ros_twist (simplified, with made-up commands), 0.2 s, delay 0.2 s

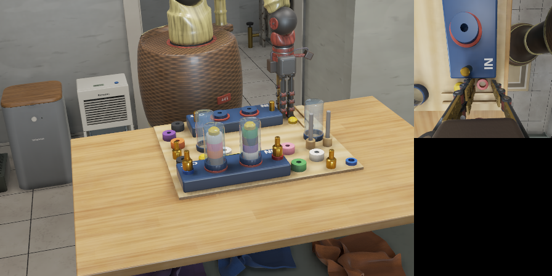R 506 -31 31, 1 -1 -100, -91 41 -1, 42. Base. Camera 1724 -1244 769, -72 54 -44, 62 78 -6

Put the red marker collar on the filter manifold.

twist: {linear: {x: -0.003, y: -0.002, z: 0.002}, angular: {x: 0.00, y: 0.00, z: 0.00}}
gripper: {position: 0.026}
cmd_vel: {linear: {x: 0.000, y: 0.000}, angular: {z: 0.00}}
